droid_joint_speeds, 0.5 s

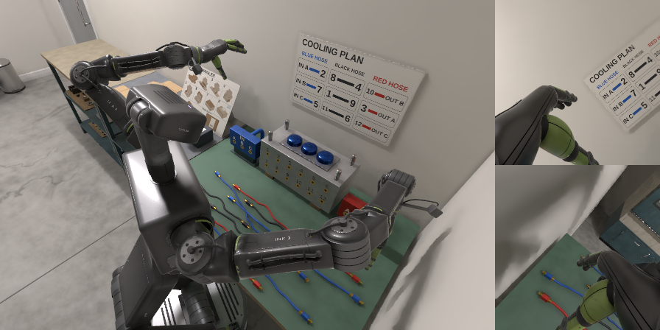R joints 110 30 -123 57 -70 114 -4, 520 -340 195, 9 -3 -100, -90 -43 -6, 96, tips 15 -12 123, 24 105 124, 6 106 125, -10 40 66, -22 38 60. L joints 45 133 -11 129 78 -32 58, 390 371 506, 71 10 -70, -70 -4 -72, 96, tips 15 12 123, 21 -106 124, 4 -106 125, -13 -107 122, -28 -104 102. Torso joints 447. Base. Camera -1 -513 922, 33 63 -70, 90 -45 2

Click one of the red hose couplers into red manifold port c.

[0.00, 0.00, 0.00, 0.00, 0.00, 0.00, 0.00, 0.00, 0.000, 0.000, 0.000, 0.000, 0.000, 0.000, 0.000, 0.000, 0.000, 0.000, 0.000, 0.000, 0.000, 0.000, 0.000, 0.04, 0.02, -0.07, 0.07, -0.11, 0.15, 0.11, 0.00, 0.000, 0.000, 0.000, 0.000, 0.000, 0.000, 0.000, 0.000, 0.000, 0.000, 0.000, 0.000, 0.000, 0.000, 0.000, -0.003, 0.000, 0.000, 0.000]
